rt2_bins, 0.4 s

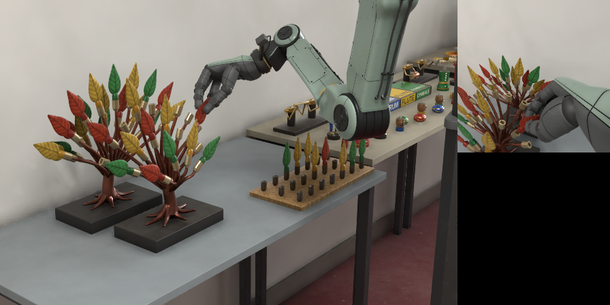R 567 -124 278, 19 64 -75, 98 -16 11, 0, tips 20 45 148, 30 65 150, 8 64 149, -14 52 67. Camera -335 1429 780, 45 -83 -33, -88 -47 -1

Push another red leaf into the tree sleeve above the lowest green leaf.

0 129 132 122 128 128 128 255 128 128 128 128 128 128 128 128 128 128 128 128
